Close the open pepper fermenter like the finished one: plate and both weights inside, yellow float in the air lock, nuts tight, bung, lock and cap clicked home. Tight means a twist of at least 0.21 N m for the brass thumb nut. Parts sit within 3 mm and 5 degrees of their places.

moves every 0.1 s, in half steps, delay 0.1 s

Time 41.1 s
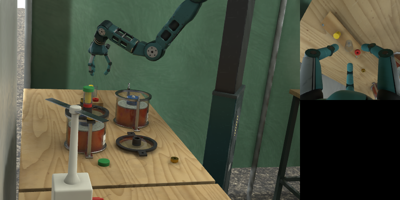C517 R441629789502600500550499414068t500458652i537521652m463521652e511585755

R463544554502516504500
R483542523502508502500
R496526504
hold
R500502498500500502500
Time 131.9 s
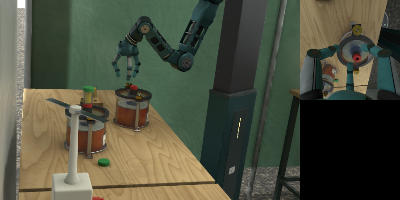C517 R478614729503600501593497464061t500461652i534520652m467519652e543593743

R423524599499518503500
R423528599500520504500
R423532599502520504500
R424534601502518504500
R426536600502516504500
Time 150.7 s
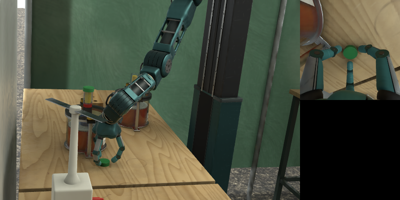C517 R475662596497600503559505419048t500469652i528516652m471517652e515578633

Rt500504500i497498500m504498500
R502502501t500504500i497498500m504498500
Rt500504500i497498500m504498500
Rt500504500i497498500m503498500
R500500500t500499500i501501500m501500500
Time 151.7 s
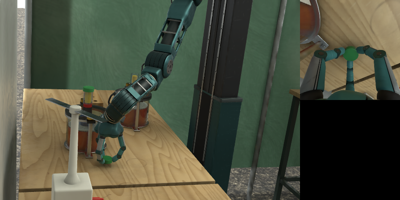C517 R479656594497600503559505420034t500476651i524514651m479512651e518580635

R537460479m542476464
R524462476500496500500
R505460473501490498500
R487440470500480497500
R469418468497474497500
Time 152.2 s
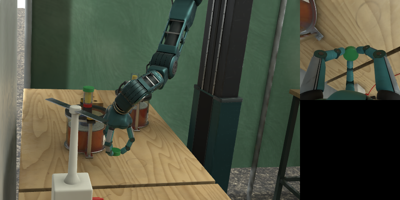C517 R483644587497600503566504425034t500477651i524514651m479512651e520579633

R449406485497472497500
R435404505497472497500
R427408524498474499500
R422414535500476500500
R423420547500478500500
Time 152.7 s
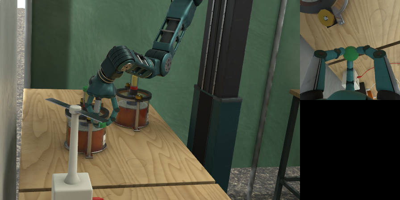C517 R465618589499600500582501443034t500477651i524514651m479512651e512577634

R425426559500480500500
R428430570500484500500
R433434577500486500500
R439440585502488501500
R444448595502490501500
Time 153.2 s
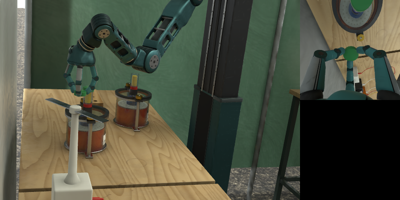C517 R446599609498600499590501456034t500477651i524514651m479512651e501577642

R452460604502490501500t500536477m543477464
R461474609503492503500m543477464
R470490614502494504500m543477464
R477504618502496504500i455474461m543477464
R492516620502498504500m543477464
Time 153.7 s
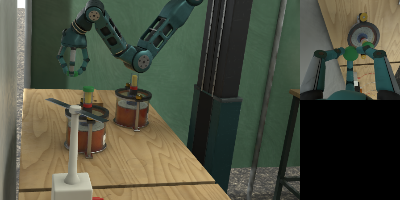C517 R436594639496600500593504463034t500477651i524514651m479512651e496582657

R501520620502500504500m543477464
R510514620502504504500m543477464
R517506618500508503500m543477464
R525494617500510500500m543477464
R528486614501510498500m543477464
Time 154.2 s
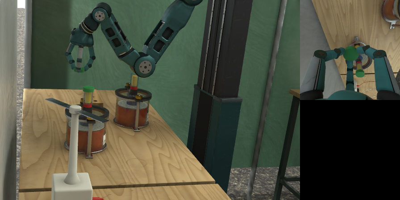C517 R440596672493600500591506458034t500477651i524514651m479512651e502590675

R530488600503510497500m543477464
R530498582503510497500m543478464
R521510550503508497500m543478464
R510520522m543478464
R503516505m543478464
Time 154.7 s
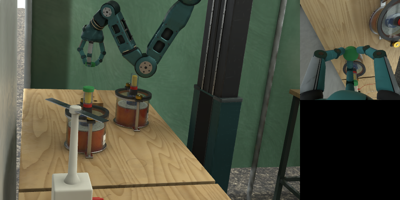C517 R447597691495600502588505452034t500477651i524514651m479512651e505592683

Rm543478464
Rm543478464
Rm543478464
Rm543478464 B499500500
Rm543478464 B492500500
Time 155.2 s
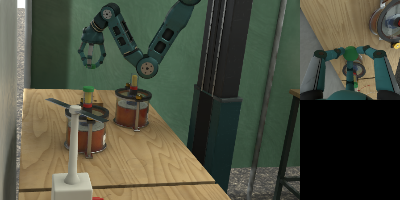C517 R447598691495600502588505452034t500477651i524514651m479512651e506592683

Rm543478464 B480500500
Rm543478465 B466500501
Rm544478465 B454500501
Rm544478465 B445500501
Rm544478465 B440500501
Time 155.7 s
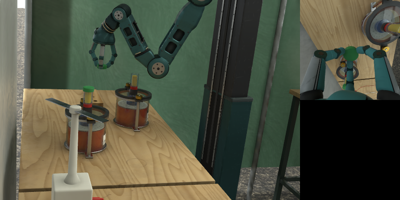C517 R465598699496600502588505452034t500477651i524514651m479512651e524592691

Rm544478464 B440500501
Rm544478464 B445500501
Ri455474460m544479464 B452500501
Rt501535477m544479464 B462500501
Rm544479465 B475500500
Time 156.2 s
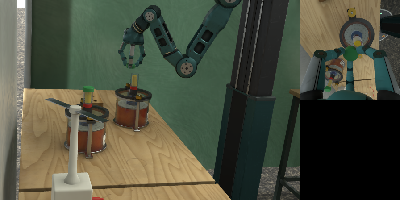C517 R493597711495600502588505452034t500477651i524514651m479512651e550592702

Rm544479465 B489500500
Rm544479465
Rm544479465
Rt501535478m544479465
Rt501535478m544479465
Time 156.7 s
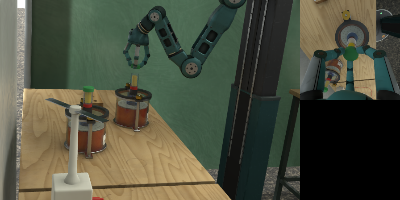C517 R493598710496600502588505452034t500476651i524514651m479512651e553592703

Rt501535478m543479465
Rt501535478m543479465
Rm543479465
Ri455474459m543479465
Rm543479465
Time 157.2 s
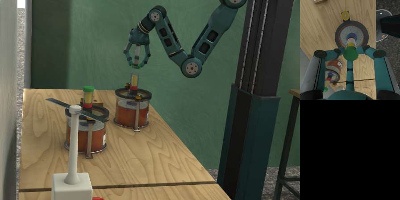C517 R493597711495600502588505452034t500476651i524514651m479512651e553592703

Rm543479465
R502506501t501535478m543479466
R502512501497500500500t501535478m543479466
R500516503496500499500t501535478m543479465
R497516503t501535478m543479465
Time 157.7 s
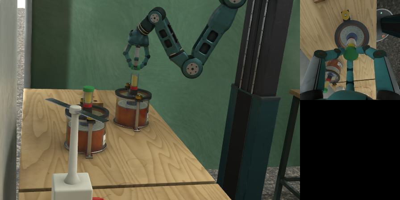C517 R494600711496600501588504452034t500476651i524514651m479512651e554593704

R497514500498500499500t501535478m543479466
R498514499t501535478i454474459m543479466
R500512500t501535478m544479466
R502512501t501535478m544479466
R502514501t501535478m544479466
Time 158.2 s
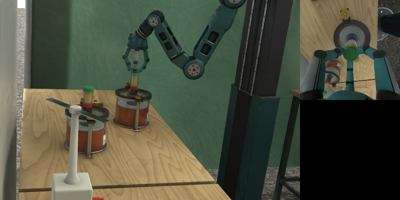C517 R493604711497600500588503452034t500476651i524514651m479512651e557594704

R500516500t501535478m544480466
R500512500t501535478i455474460m543480466
Rt501535478i456474461m544480466
Rt501535478i456475462m544479465
Rt501535478i456475463m544479466
R500504500t501535478m544479466
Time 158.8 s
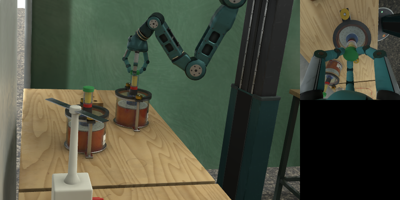C517 R493605711496600500588503452034t500477651i523513650m478513651e558594704

R500492500t501535478m544479465
R500476500t501535478m544479465
R500464500t501535478m544480465
R500462500t501535478m544480465
R500474500t501535478m544480465
